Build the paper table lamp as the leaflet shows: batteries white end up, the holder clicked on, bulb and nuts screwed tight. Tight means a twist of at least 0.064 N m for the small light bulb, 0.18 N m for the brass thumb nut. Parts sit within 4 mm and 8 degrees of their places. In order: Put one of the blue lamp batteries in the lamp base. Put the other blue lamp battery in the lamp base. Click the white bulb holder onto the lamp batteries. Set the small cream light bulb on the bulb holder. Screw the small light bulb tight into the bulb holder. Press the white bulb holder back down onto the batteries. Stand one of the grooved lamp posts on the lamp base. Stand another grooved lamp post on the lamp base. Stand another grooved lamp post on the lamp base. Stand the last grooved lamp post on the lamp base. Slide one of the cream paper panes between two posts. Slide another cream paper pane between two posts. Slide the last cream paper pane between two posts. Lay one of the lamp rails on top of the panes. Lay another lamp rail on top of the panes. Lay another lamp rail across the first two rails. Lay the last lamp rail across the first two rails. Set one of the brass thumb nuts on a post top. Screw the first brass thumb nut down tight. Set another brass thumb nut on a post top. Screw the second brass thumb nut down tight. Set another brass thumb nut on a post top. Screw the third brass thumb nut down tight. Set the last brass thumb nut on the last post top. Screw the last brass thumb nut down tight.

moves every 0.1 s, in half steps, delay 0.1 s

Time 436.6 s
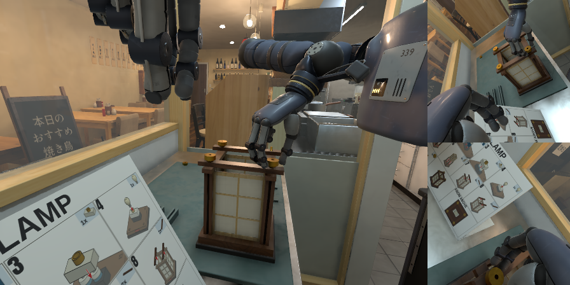C514 R526535356500600501408501461030t515524624i524569625m507569626r490540566l478539560e526473439 L488499286500600500495500400020t515471624i524435625m506436625r490460566l479461560e554478250

R499498503497404499500e522490578
R499498503499412498500
R498500501499420498500
R499500498497426499500
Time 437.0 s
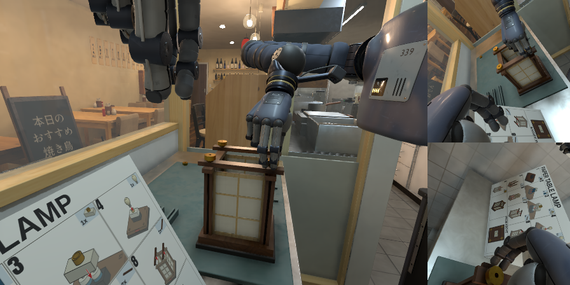C514 R527535356499600502456501410030t515524624i524569625m507569626r490540566l478539560e530471456 L488499287500600500495500400020t515471624i524435625m506436625r490460566l479461560e554478250

R497498497497432499500
R497498499497432499500e497534499
R500498500499426498500e492574492
R498500501499422498500
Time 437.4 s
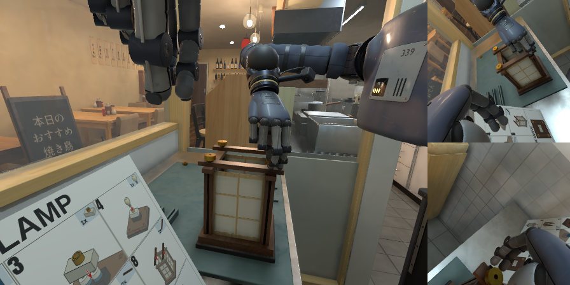C514 R526534356499600500508500400030t515524624i524569625m507569626r490540566l478539560e531473458 L488499286500600500495500400020t515471624i524435625m506436625r490460566l479461560e554478250

R498502501500414500500
R499500498500406500500
R501500497500400500500
R502500499501398502500e484508406
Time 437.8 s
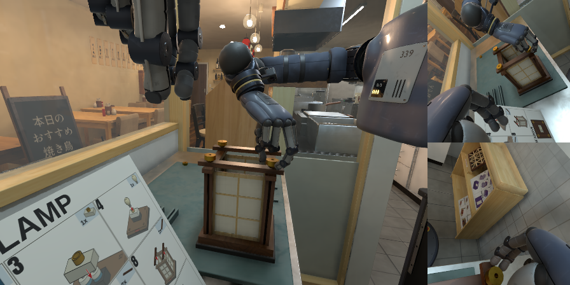C514 R526534356500600500569500427030t515524624i524569625m507569626r490540566l478539560e528487449 L488499286500600500495500400020t515471624i524435625m506436625r490460566l479461560e554479250

R502500499501396502500
R500500500501396502500e494488402
R500502500501398502500e498472407
R500500500503398501500e504456415
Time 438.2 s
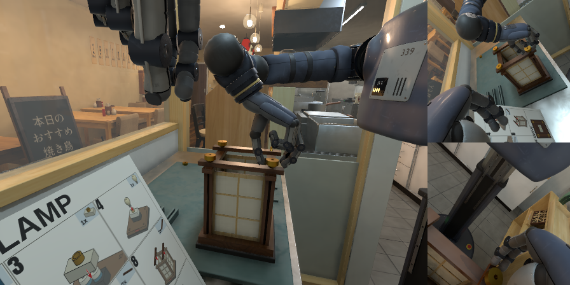C514 R526534356500600499600499498030t515524624i524569625m507569626r490540566l478539560e526487429 L488499286500600500495500400020t515471624i524435625m506436625r490460566l479461560e554478250

R500500500503398503500
R498500501502398504500e509476432
R499500503501404502500e510464449
R499500503502420504500e509460461
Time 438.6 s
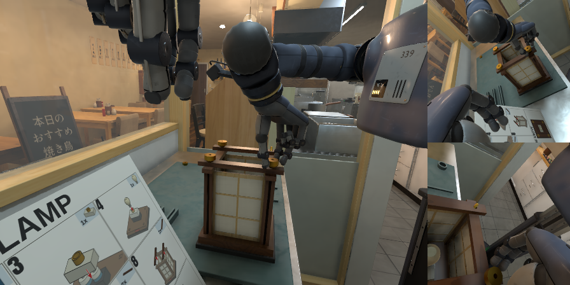C514 R527534356501600499573500568030t515524624i524569625m507569626r490540566l478539560e527481412 L488499286500600500495500400020t515471624i524435625m506436625r490460566l479461560e554479250

R499500503502444504500
R500500500501474502500e503486488
hold
R498500501500500500500
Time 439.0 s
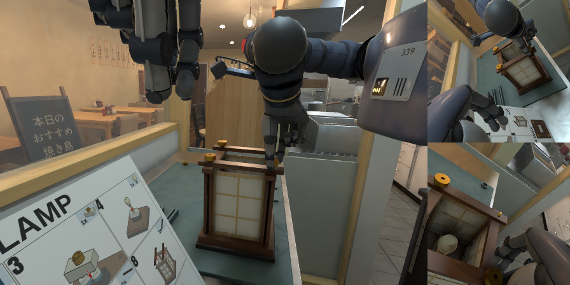C514 R527534356500600500546500589030t515524624i524569625m507569626r490540566l478539560e529475407 L488499286500600500495500400020t515471624i524435625m506436625r490460566l479461560e554478250

hold
R501500502
hold
hold
R502500499
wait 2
R501500502
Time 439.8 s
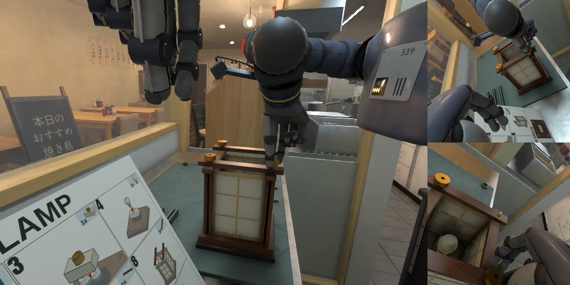C514 R527535356500600500546500589030t515524624i524569625m507569626r490540566l478539560e529475407 L488499286500600500495500400020t515471624i524435625m506436625r490460566l479461560e554478250

hold
Rt500504500i500496500m500496500
Rt500505500i500495500m500494500
Rt500505500i500495500
Rt500502500i500495500m500494500
Rt500499500i500495500m500494500
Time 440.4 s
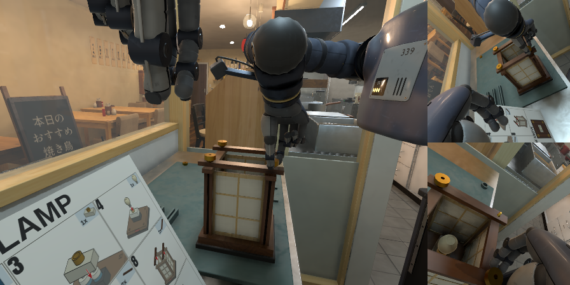C514 R527535356500600500546500589022t515528625i524564626m507564626r490540566l478539560e529475407 L488499286500600500495500400020t515471624i524435625m506436625r490460566l479461560e554478250

Ri500499500m500494500
Rt501507499i500498499m500499499l501500499
Rt501514497i499496499m499498498r500500498l501500498
R499500498500502500500i499495499r500500497l501500497
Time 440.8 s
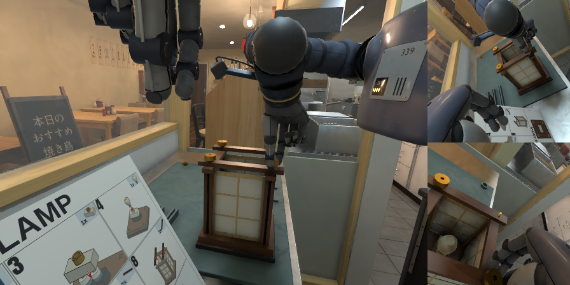C514 R527534356500600500546500589020t515526625i524562626m507560626r490540566l479539560e529475407 L488499286500600500495500400020t515471624i524435625m506436625r490460566l479461560e554478250

R500500500500514500500t501511497i499495498m500496498r500500497
R503500501500530500500t501511497i499492497m500494497r500500497l501500497
R501500502500548500500t502511497r500500497
R500500500500566500500t502512497i499493498r500500497l500500498e494506527
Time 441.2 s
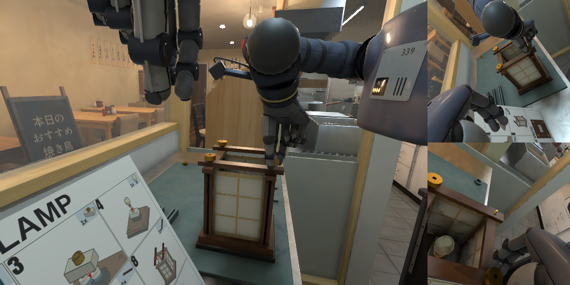C514 R527535356500600500556500583018t514529624i524562625m506561625r490540562l479539556e528476408 L488499286500600500495500400020t515471624i524435625m506436625r490460566l479461560e554478250

R500500500500584500500r500500497l500500498
R500500500500598500500t503513496m500494498l500500498
R501500502498604501500t503515496i498492498r500501498l500501498e488516577
R501500502498606501500t503516496m500493498r500501498e493520593
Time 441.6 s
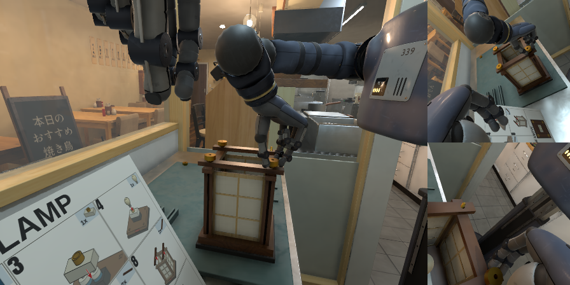C514 R527535356500600500594500535017t514529624i524562625m506561625r490540559l479539554e526479417 L488499286500600500495500400020t515471624i524435625m506436625r490460566l479461560e554478250

R501500502499606498500l500501499
R501500502499606498500i499491497r499501499l500501499
R500500500500606500500
R501500502498604501500e515480592
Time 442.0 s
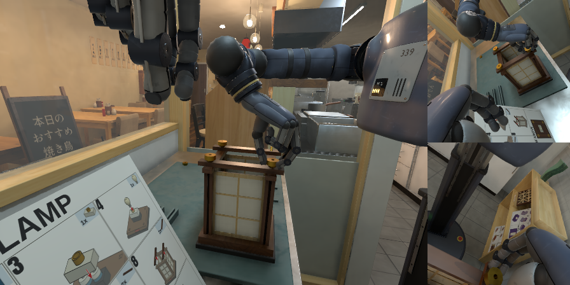C514 R527535356500600501590500456017t514529624i524562626m507561626r490541557l479540552e526482437 L488499286500600500495500400020t515471624i524435625m506436625r490460566l479461560e554478250

R503500501498598501500r500502499l500501499
R503500501498592501500
R502500499498582501500e515436535
R502500499500570500500
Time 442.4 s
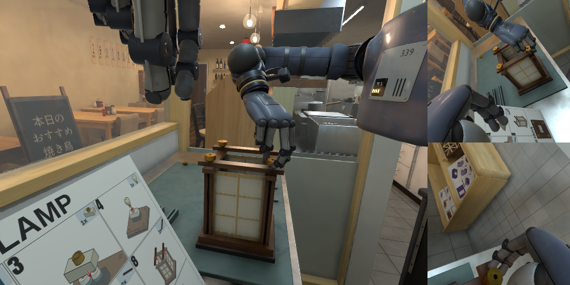C514 R526535356500600500534500406017t514529625i524561625m507561626r490543556l478542551e529476454 L488499286500600500495500400020t515471624i524435625m506436625r490460566l479461560e554478250

R503500501501562502500
R503500501501560502500e508454499
R504502500500562500500e500506504
R504502500500564500500e492552501
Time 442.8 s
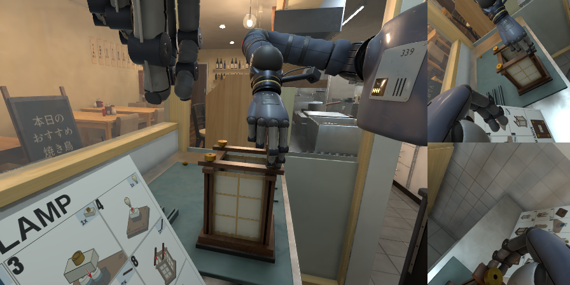C514 R526535356500600500484501401017t514529625i524561625m507561626r490543556l478542551e532462456 L488499286500600500495500400020t515471624i524435625m506436625r490460566l479461560e554478250

R502500499501566502500t505516496m499493497e488572497
R502500499501580502500e484572474
R502500499501596502500
R501500497501604502500
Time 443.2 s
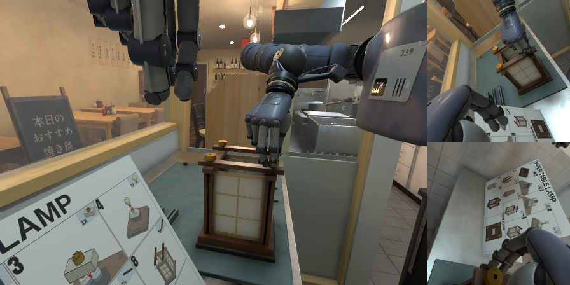C514 R526535356501600500436501423017t514529625i524561625m506561626r490543556l478542551e530475454 L488499287500600500495500400020t515471624i524435625m506436625r490460566l479461560e554478250

R501500497503606503500e480504395
R501500497503606503500e486494386
R501500497503606501500e495480386
R502500499503606501500e502492396 Le498506501
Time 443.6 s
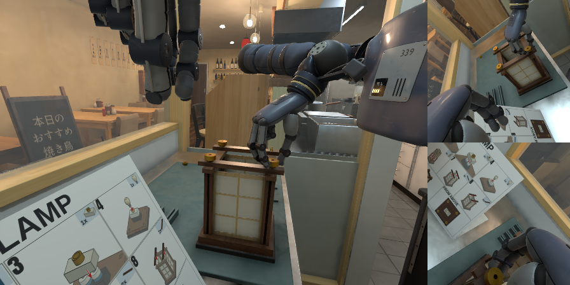C514 R526535356501600499400501493017t514529625i524561625m506560625r490543556l478542551e526477435 L488499286500600500495500400020t515471624i524435625m506436625r490460566l479461560e554478250

R502500499503606501500e506512410 Le496510500
R502500499503588501500e508500431
R502500499503566501500e508478450
R502500499503538501500
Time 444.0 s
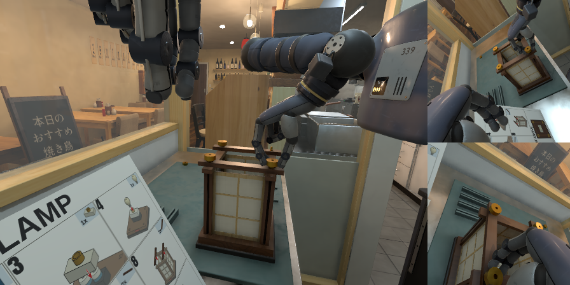C514 R526535356500600499423501564017t515529625i524562625m506560625r490543556l478542551e526477417 L488499286500600500495500400020t515471624i524435625m506436625r490460566l479461560e554479250

R500500500503514501500
R500500500
hold
Rt504514496i498492498m500495498
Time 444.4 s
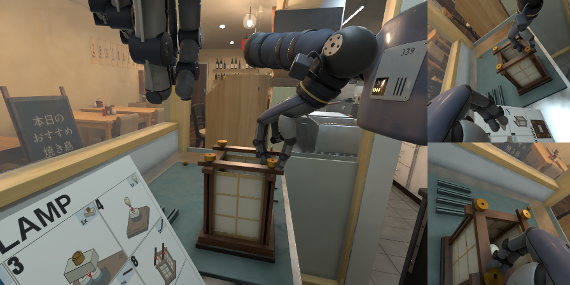C514 R526535356500600500435500576017t515529625i524562625m506560625r490543556l478542551e527475413 L488499286500600500495500400020t515471624i524435625m506436625r490460566l479461560e554479250

Rt502506499i499497499m500498499
Rt500499500i500501500m500501500
Rt500498500i500502500m500502500
Rt500497500i500503500m500503500
Rt500496500i500504500m500504500
